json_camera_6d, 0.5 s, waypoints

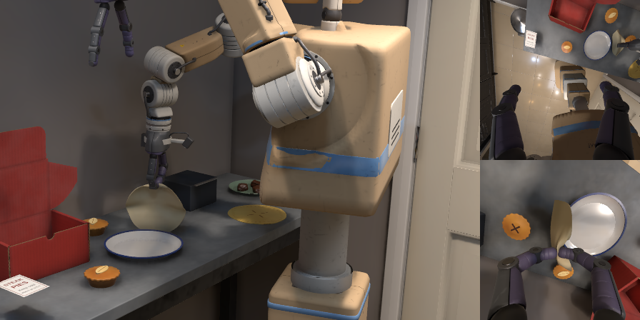R -204 69 1877, -6 96 26, -21 24 -95, 0, tips 0 -12 129, 0 4 132. L -240 -199 1446, -4 96 26, 30 -24 92, 126, tips 0 75 146, 0 -74 147. Base. Camera 681, 3 -97 -26
{"right": {"position": [-0.204, 0.069, 1.877], "rotation": [0.976, 0.112, -0.185, -0.207, 0.241, -0.948], "gripper": 0.000, "thumb": [0.000, -0.012, 0.129], "index": [0.000, 0.004, 0.132]}, "left": {"position": [-0.240, -0.199, 1.446], "rotation": [-0.952, -0.119, 0.281, 0.302, -0.236, 0.924], "gripper": 0.126, "thumb": [0.000, 0.075, 0.146], "index": [0.000, -0.074, 0.147]}, "base": [0.000, 0.000, 0.000]}

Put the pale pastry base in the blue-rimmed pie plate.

{"right": {"position": [-0.227, 0.157, 1.800], "rotation": [0.976, 0.115, -0.185, -0.208, 0.241, -0.948], "gripper": 0.000, "thumb": [0.000, -0.007, 0.127], "index": [0.000, -0.008, 0.124]}, "left": {"position": [-0.240, -0.198, 1.445], "rotation": [-0.952, -0.119, 0.281, 0.302, -0.237, 0.923], "gripper": 0.126, "thumb": [0.000, 0.075, 0.146], "index": [0.000, -0.074, 0.147]}, "base": [0.000, 0.000, 0.000]}
